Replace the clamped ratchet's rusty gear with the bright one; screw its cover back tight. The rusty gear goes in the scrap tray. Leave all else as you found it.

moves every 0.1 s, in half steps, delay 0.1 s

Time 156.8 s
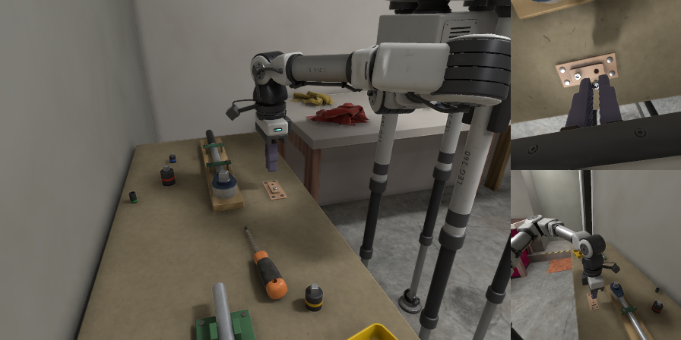C525 R506580425500600500478500597009e575518366

R425446496
R402476497
R397508497
R407528495
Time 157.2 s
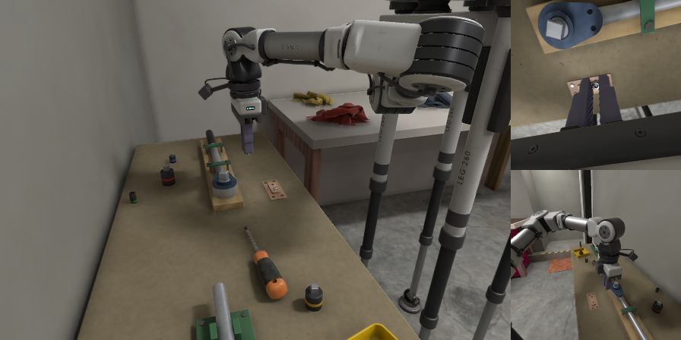C525 R490570424501600500478500597009e564513369

R439540496
R470540499
R493526499
R499510499
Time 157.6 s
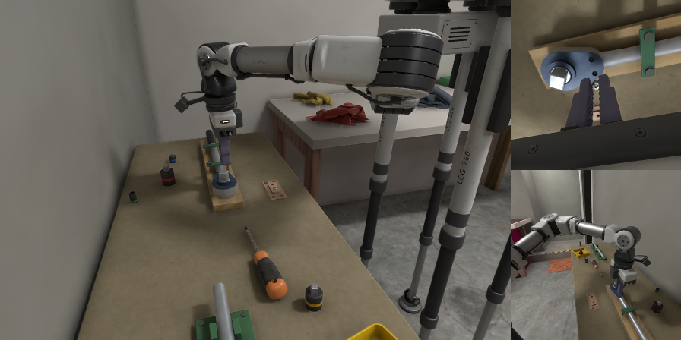C525 R479578424501600500478500597009e553516372

hold
hold
R500504500
R500508500
R500514500
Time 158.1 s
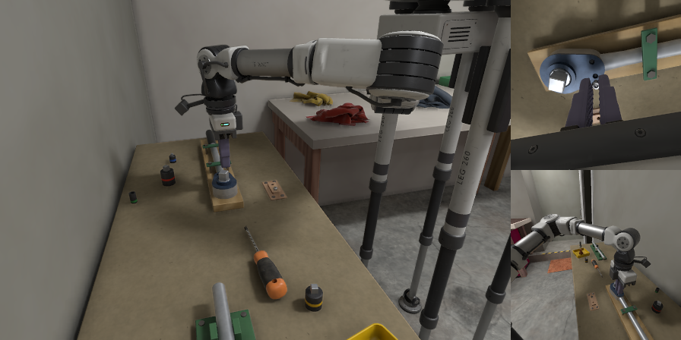C525 R479579424500600500478500597009e553517372

R500518500
R500518500
R500514497
R500510497
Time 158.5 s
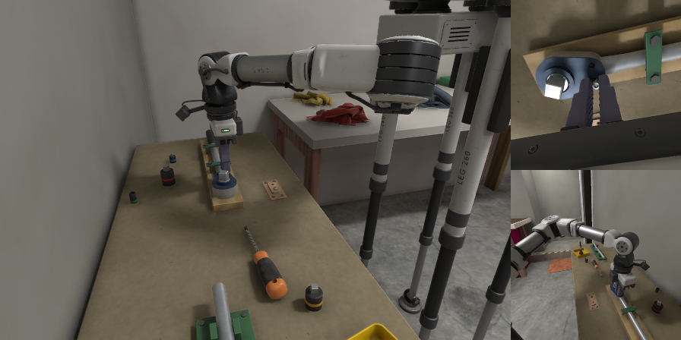C525 R479582424500600500478500597009e553518371

R500508500501506501500
R500506500500538500500
R500506500500568500500e497524494
R500506500500556500500
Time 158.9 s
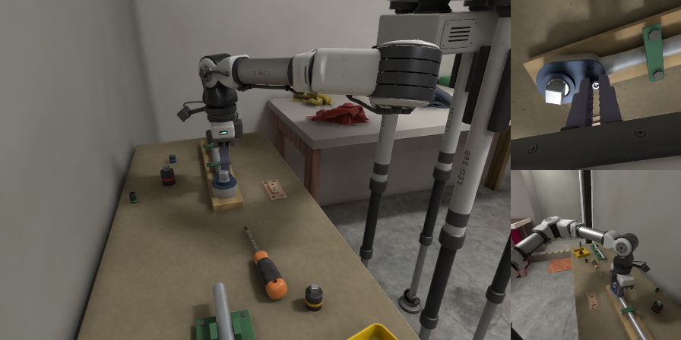C525 R479583424500600500494500600009e553520371

R500506500500526500500
hold
hold
R500506500500500500509
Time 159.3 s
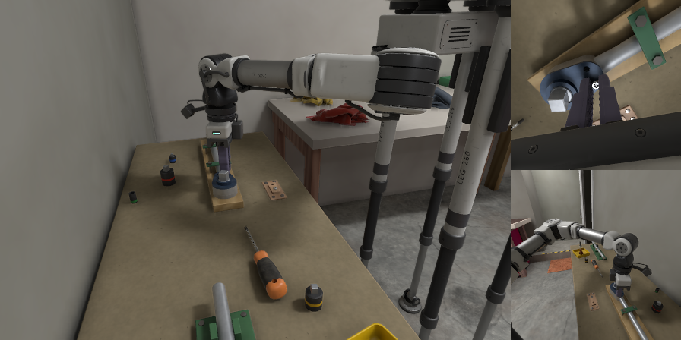C525 R479583424500600500513500599009e552522370

hold
hold
hold
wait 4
R500498500
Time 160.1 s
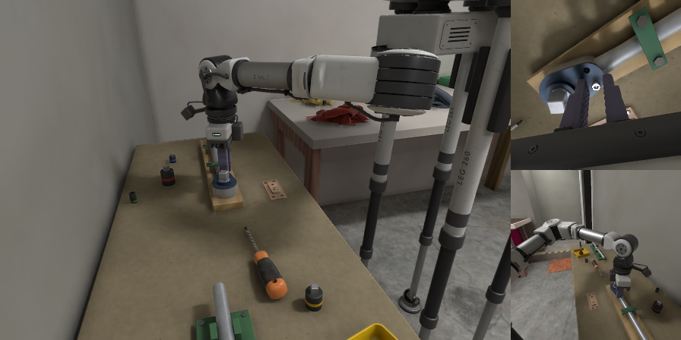C525 R479584424500600500513500599018e552522370

R500490500
R503480500500498500500
R516456498500494500500
R534440494500490500500
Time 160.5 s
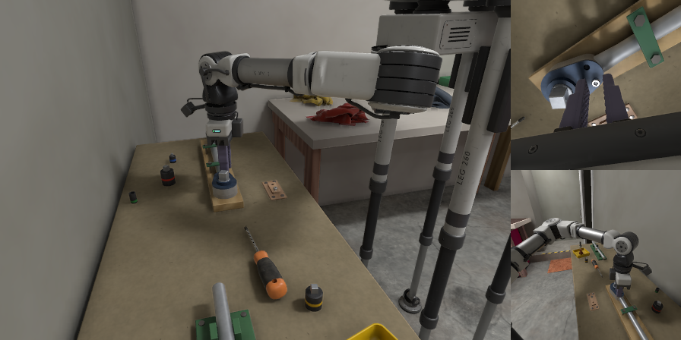C525 R480581424500600500512500599018e553521370

R564452490500484500500
R588478485501478499500
R599500482501476499500
R597514484500476500500
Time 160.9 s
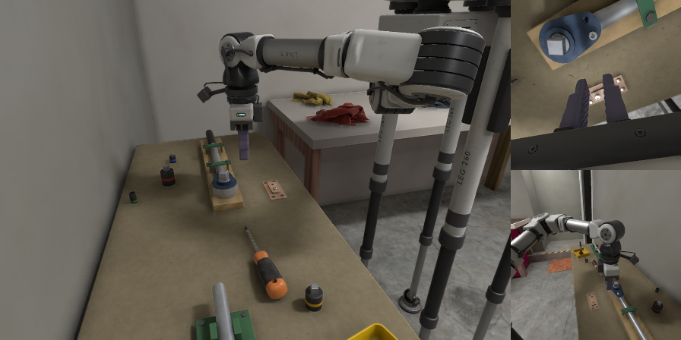C525 R494573421500600500499500600018e564516368

R579540488499474499500e578514484
R556562491500474497500
R528562494501480499500
R511544497500488500500
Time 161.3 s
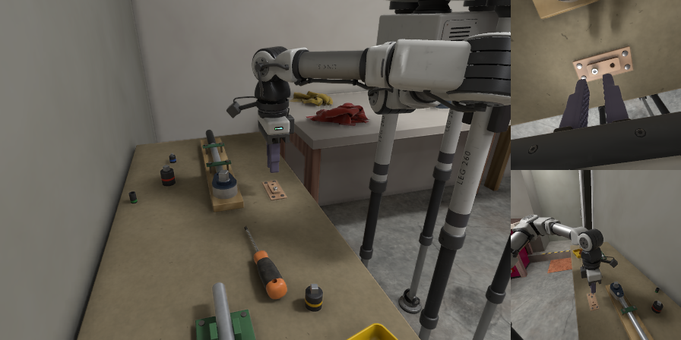C525 R508582419500600500481500598018e580518365

R501522499
R500508500
hold
hold
R500504500
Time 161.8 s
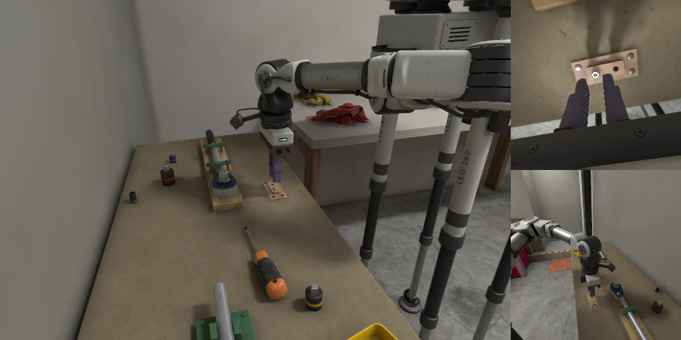C525 R509586419500600500478500598018e581520365

R500510500
R497520500
R497528500
R497526500
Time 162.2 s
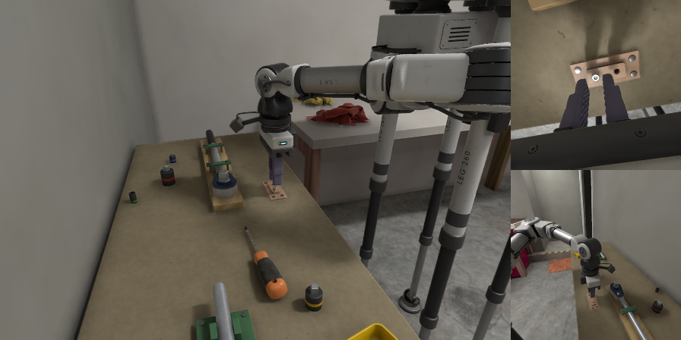C525 R509589418500600500478500598018e581521365

R500520500
R500512500
R500508500
R500504500
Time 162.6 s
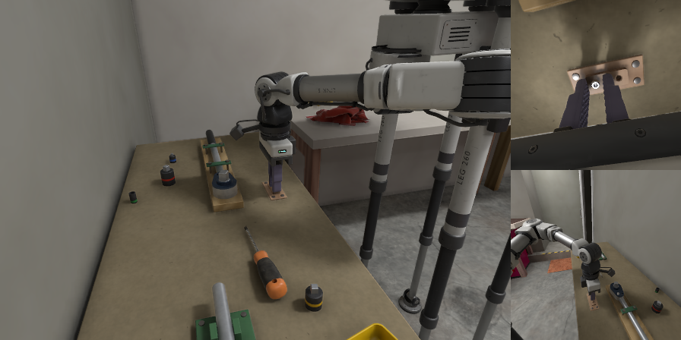C525 R508592419500600500478500598018e580523364

hold
hold
R500500500500500500490
hold
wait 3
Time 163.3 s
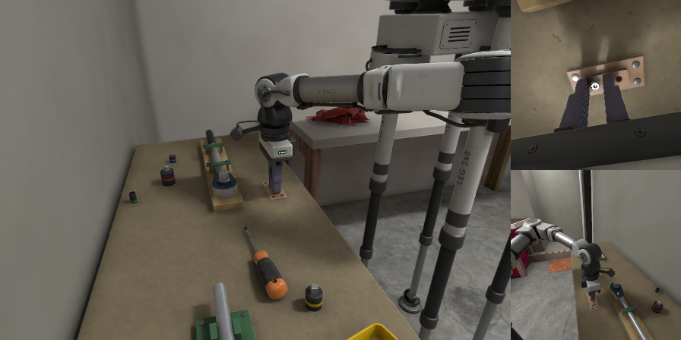C525 R509593419500600500478500598017e580523364

hold
hold
R500500500500500500497
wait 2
R500494500
R500482500
R501454499
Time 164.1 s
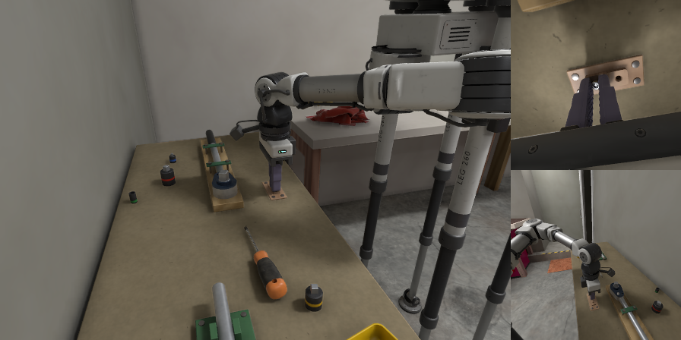C525 R508592419500600500478500598009e580523364

R500426500
R486410503
R468412505
R438438509
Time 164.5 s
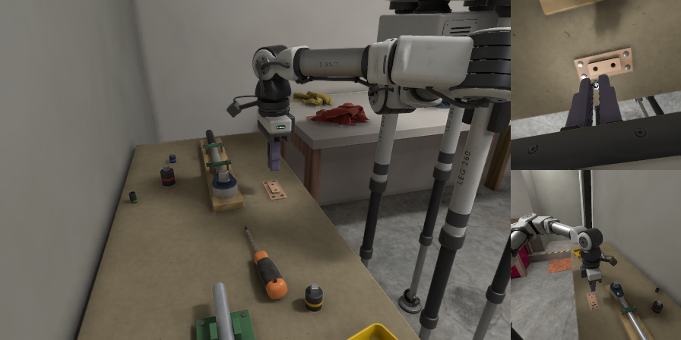C525 R507577419500600500478500598009e581517366

R414466511
R400488514
R398500512
R404518512
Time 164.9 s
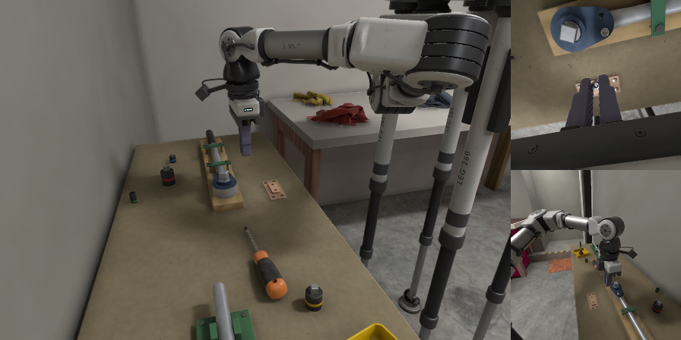C525 R492570421500600500478500598009e566512369

R415532509e424524518
R443540506
R475538503
R494524500
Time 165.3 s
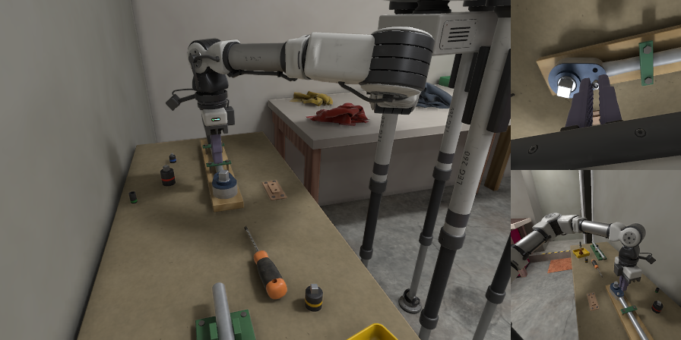C525 R474576423501600500478500598009e551515373

hold
hold
hold
R501504499
R501508499
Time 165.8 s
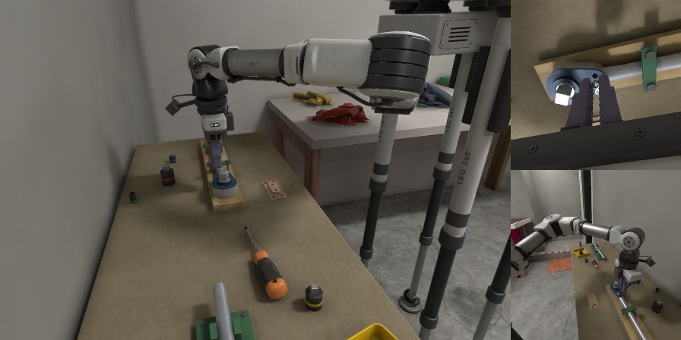C525 R474578423500600500478500598009e550517373

R501514499
R500518500
R499518499
R499514499
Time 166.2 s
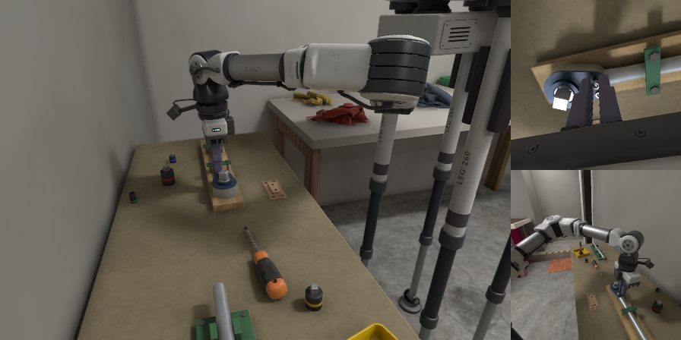C525 R474581423500600500478500598009e550518373

R500510500
R501508501500506500500
R500504500500538500500
R500502500500568500500
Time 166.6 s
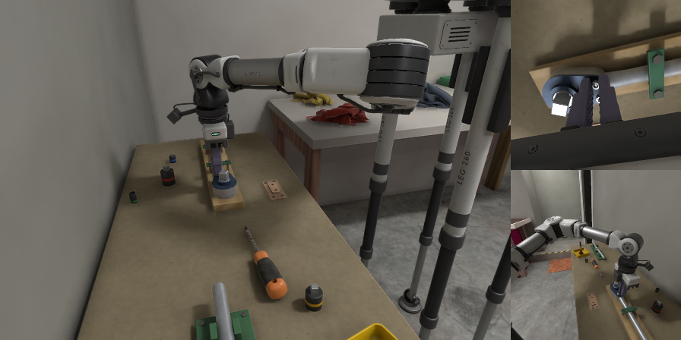C525 R474583422500600500482500598009e550519372

R500502500501556499500
hold
hold
hold
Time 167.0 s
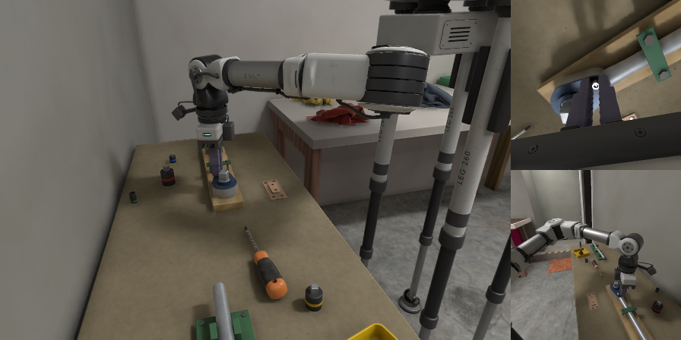C525 R474583422500600500512500599009e549521372

R500502500500500500509
hold
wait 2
R500502500
hold
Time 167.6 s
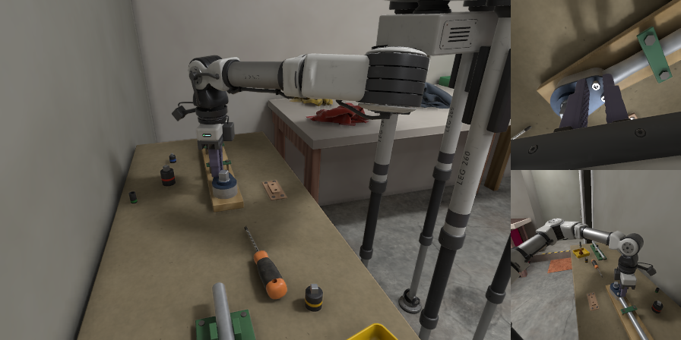C525 R474583422500600500512500599018e549522372

R500490500500502500500
R500474500
R503448491500508503539
R508424477501514504500
R519426452503522506500
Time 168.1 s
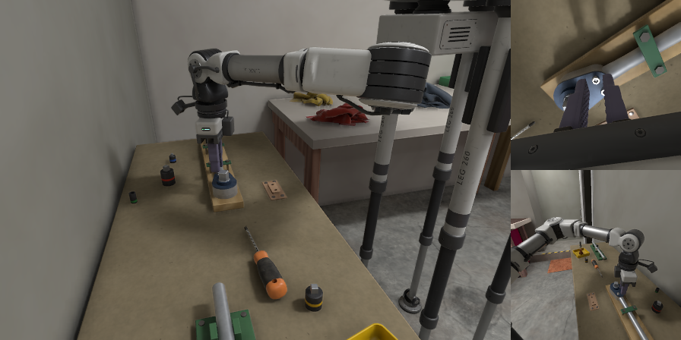C525 R474578422500600500515500599018e550519372

R530452423504528507500
R537480402506532508500
R540494394506534508500
R540500394506534508500
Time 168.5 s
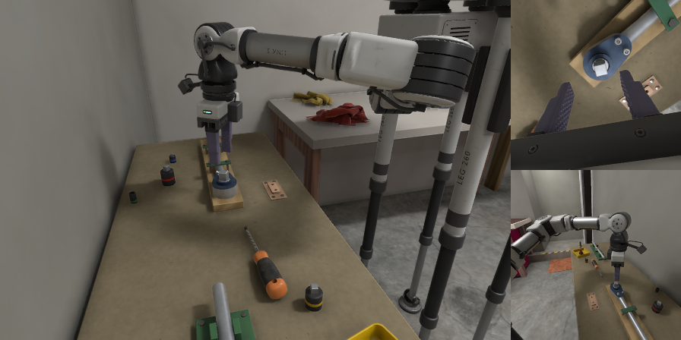C525 R480567408495600504533498594057e564519367

R539502395506534508500
R539502395506534508500
R540502394506534508500
R540500394506534508500
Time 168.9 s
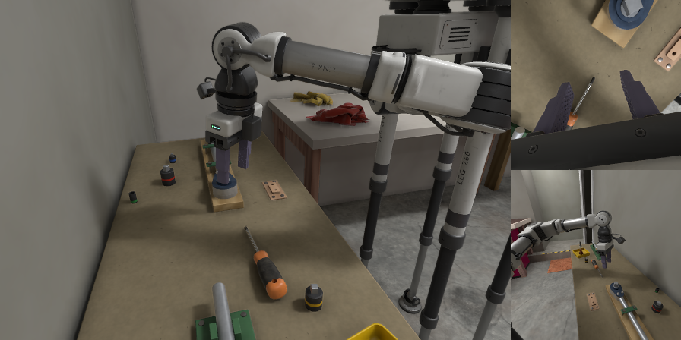C525 R488567386490599510555497583057e580528363

R540500396506534508500
R540500396506536508500
R540500396506536508500
R539504398506534508500e518500501
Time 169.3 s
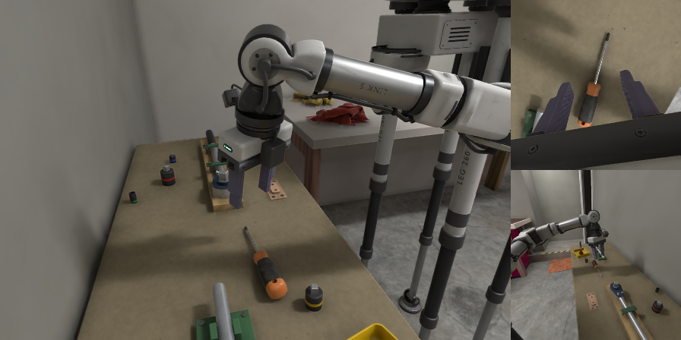C525 R496567365487598518574497567057e590535362

R539510401506534508500e508498500
R532528413506536508500e499512499
R522554438507538507500
R512568465507532504500
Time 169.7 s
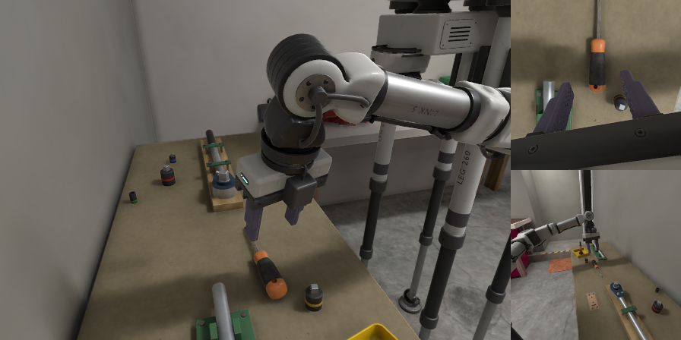C525 R504569344487596526588499547057e592537362

R506558486506524503500
R503538497501514501500
R500518500
hold
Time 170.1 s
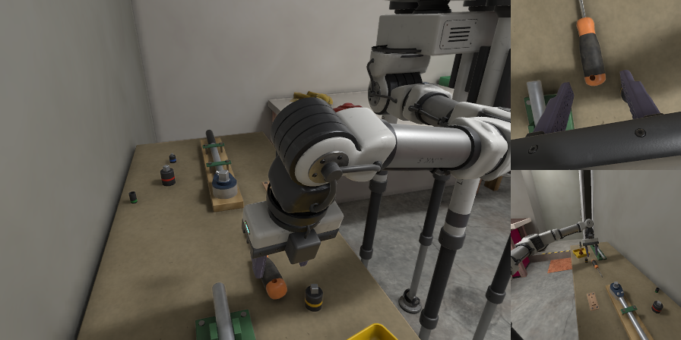C525 R505581340490594533595500530057e590543362

hold
hold
R497508506
R493520510
R490534516500502500500
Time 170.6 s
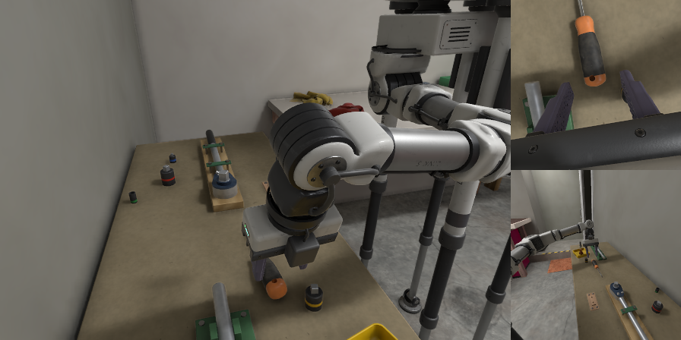C525 R505582340490594532595500530057e590544362

R487544518
R490544518
R494538514
R497526509
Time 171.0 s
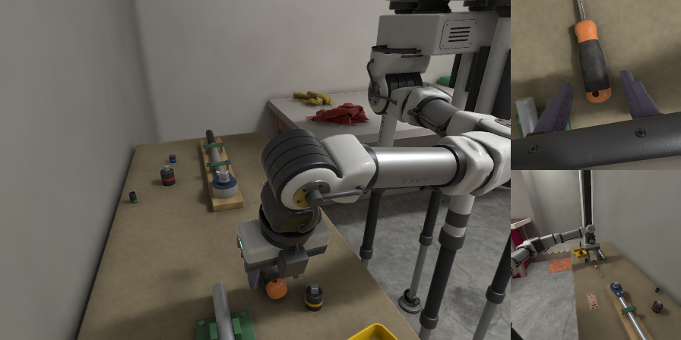C525 R503589343490594532596500529057e590548362

R500518506
R500508503
hold
hold
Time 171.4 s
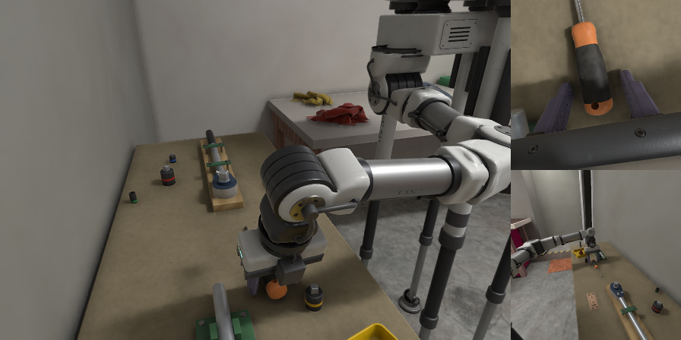C525 R503594345490594532596500529057e591551362

R500500500500500500472
hold
hold
hold
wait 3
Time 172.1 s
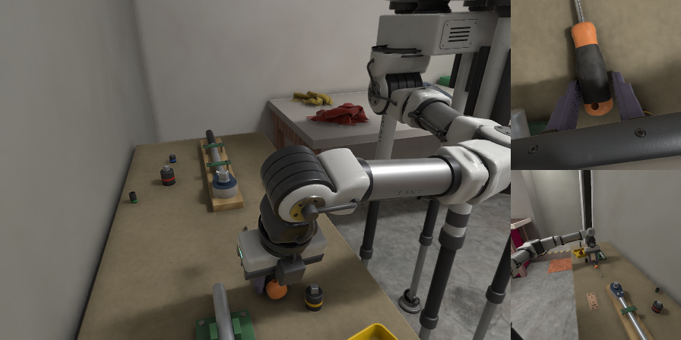C525 R503594345490594532596500529032e591551362

hold
R500500500500500500497
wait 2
R497482500496502499500
R496464499487502499500
R494440497476504499500
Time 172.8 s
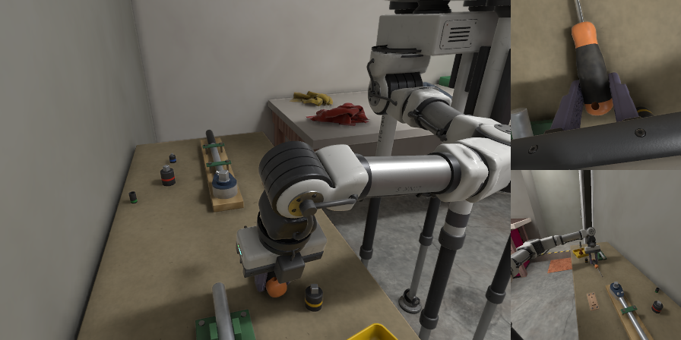C525 R502592345491595530596500528031e591550362

R494424494469506497500
R494420492463508497500
R493426493462508496500
R496434493462508496500
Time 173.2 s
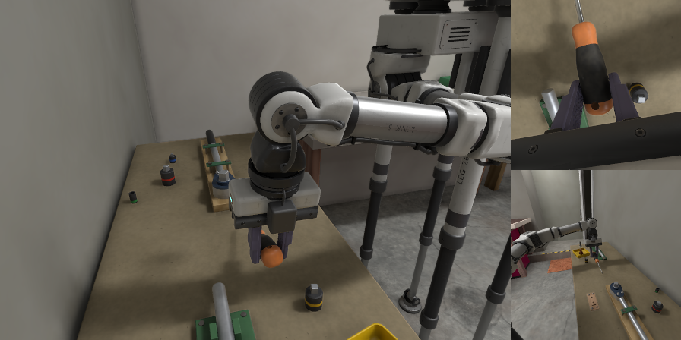C525 R501578344493599508597505524031e591538362

R494438494463508497500
R496444496462508499500
R496448499460508497500
R499452501462508496500
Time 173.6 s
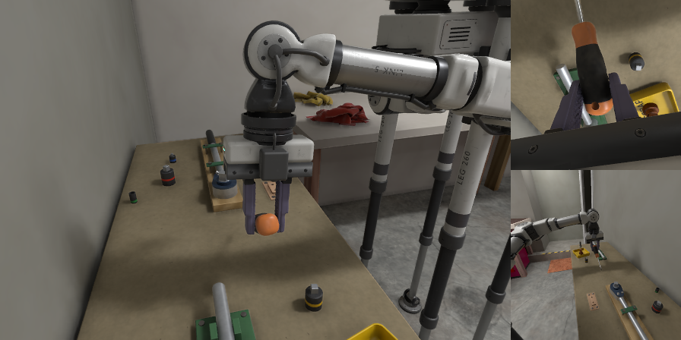C525 R500565343494598481598509516031e592527363

R499456504463508497500
R499460507463508497500
R497462509462508496500
R497466511462508496500
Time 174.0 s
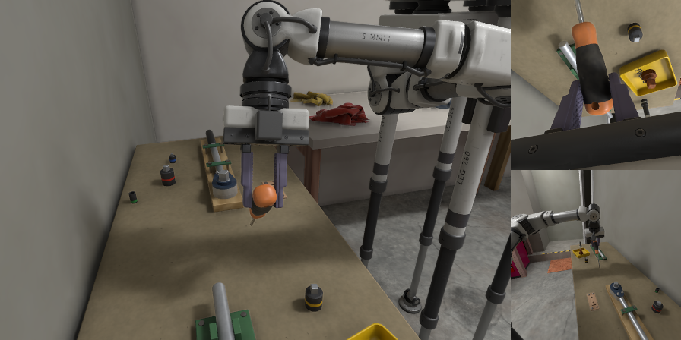C525 R500556344495589456599510508031e593517366

R500468514463506497500
R500472517462506499500e500470511
R500476520460508497500e496476510
R499482524462508496500e489498500
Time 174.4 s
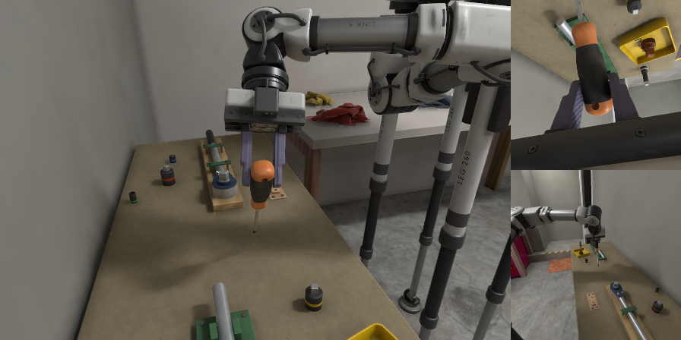C525 R500550347493574433600509500031e593509369

R499486527462508496500e484502499
R497494531463508497500e482494502
R499500535462508496500e473494502
R499512541462506496500e462496499
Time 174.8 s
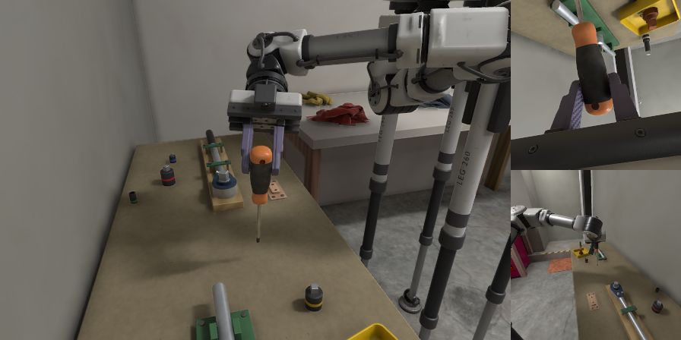C525 R500548352490553416599506492031e590508369

R498522545463506497500e451494502
R496530544467506499500e446494503
R496532535475506497500
R499526518
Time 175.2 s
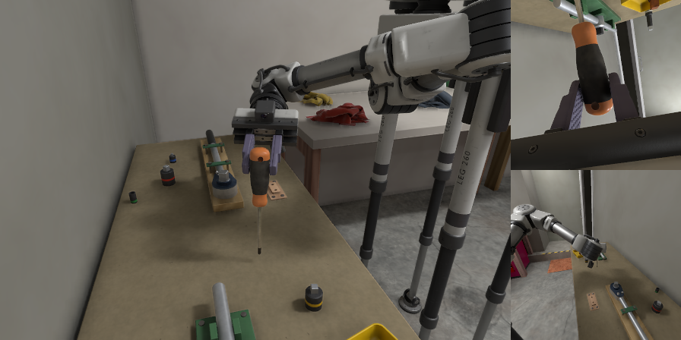C525 R499552361486531406599502486031e581507370

R500518506496500499500
hold
hold
hold
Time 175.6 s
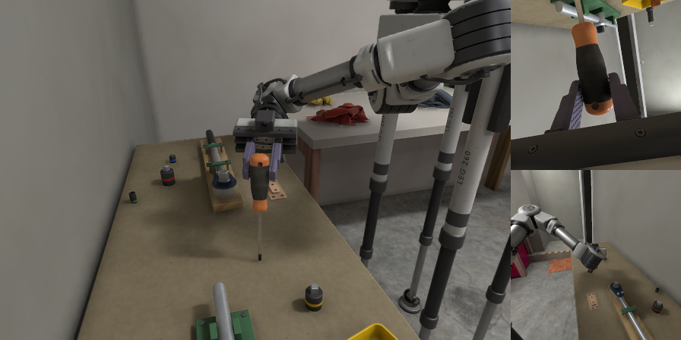C525 R499555363486527405599500485031e576508370

R501506507503500500496
R502508516503500500508
R504512530507500499500
R505516541510500499500e480500503
R505522547517502497500e484498504
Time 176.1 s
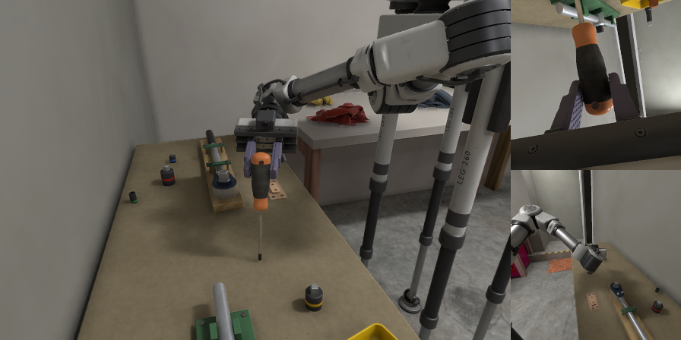C525 R500556366486526405599500486031e574508370

R505526547523502497500e492502500
R505528544530500498500
R505528541534500497500
R505528538537500494500e513510493
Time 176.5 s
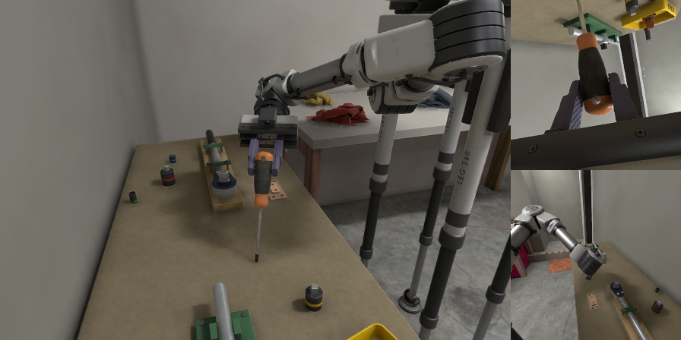C525 R501559374486536408599500485031e572508370

R506526534537502494500e520494500
R504524530537502494500e520504497
R503522525535500495500e523518489
R503518520530500496500e517524489
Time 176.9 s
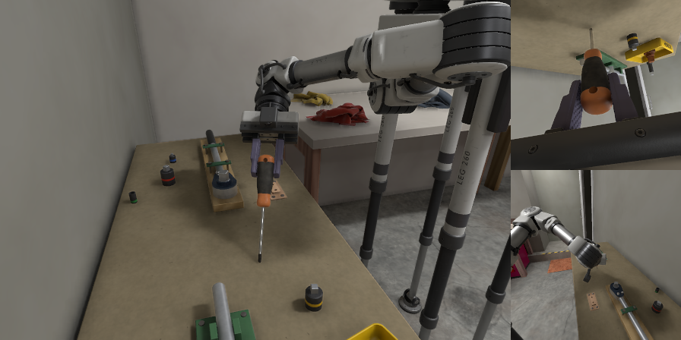C525 R502565382488561422599500485030e575510369

R502514513520500497500
R501508507510500499500
hold
hold
